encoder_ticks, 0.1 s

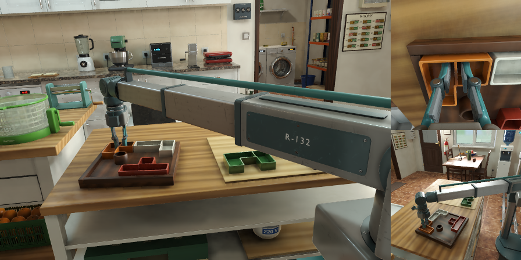R joints 55 90 241 241 0 -90 43, 586 -773 43, 0 0 -100, -99 14 0, 17. Torso joints 622. Base. Camera 403 307 453, -9 -94 -33, -99 12 -5
2676,3071,241,241,2046,1024,2537,17,622,0,0,2048

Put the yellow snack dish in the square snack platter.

2676,3071,241,241,2046,1025,2537,24,622,0,0,2048
